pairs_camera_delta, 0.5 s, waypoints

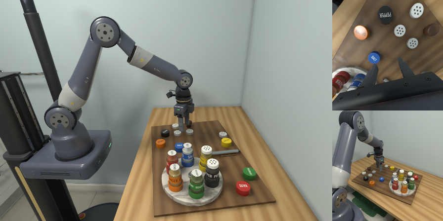R 85 71 873, 7 90 42, 46 -40 79, 54. Base. Camera 556, -6 -90 -43

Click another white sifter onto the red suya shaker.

position x=-27 y=+1 z=+96 rotation rx=+0.5 ry=+0.1 rz=-0.4 | base forward=+0 left=+0 turn_left=+0.0
